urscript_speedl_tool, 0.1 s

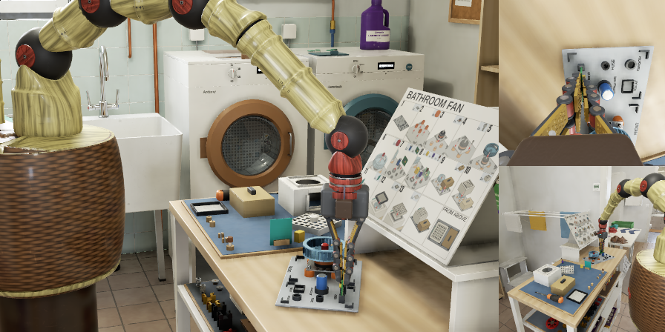R 188 553 1353, 1 100 0, -98 1 17, 1. Base. Camera 616, 0 24 97, 100 0 0

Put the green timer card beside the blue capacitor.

speedl(in_tool([0.001, 0.001, 0.023, 0.00, 0.00, 0.00]), a=5)
rq_move(255)
set_base([0.000, 0.000, 0.00])
